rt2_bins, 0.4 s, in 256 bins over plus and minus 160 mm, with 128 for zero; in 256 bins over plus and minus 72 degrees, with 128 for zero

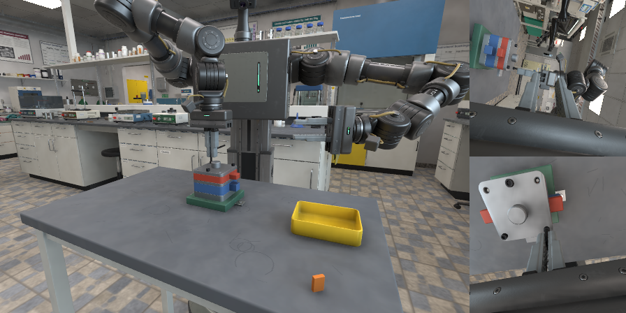R 367 -11 123, 0 0 -100, -12 -99 0, 4. L 403 226 200, 26 -97 0, 0 0 100, 24. Camera 987 234 267, -94 -27 -23, -27 96 0

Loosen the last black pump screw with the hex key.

0 128 126 128 128 128 158 255 128 128 128 128 128 128 198
